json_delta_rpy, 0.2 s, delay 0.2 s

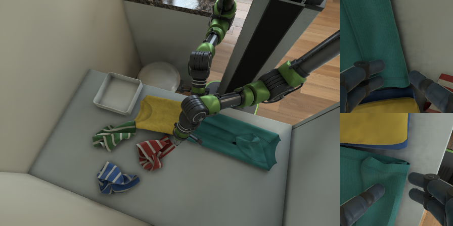R 351 -184 39, 10 4 -99, -93 -36 -10, 30, tips 0 -24 145, 12 23 147, -12 23 147. L 508 -171 37, -13 4 -99, 95 -27 -14, 30, tips 0 24 145, 12 -23 146, -12 -23 146. Base. Camera 709 -109 831, -32 -20 -93, -43 90 -5

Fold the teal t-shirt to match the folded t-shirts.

{"right": {"position": {"x": 0.3, "y": 0.2, "z": -4.1}}, "left": {"position": {"x": 0.2, "y": 0.5, "z": -3.6}}}
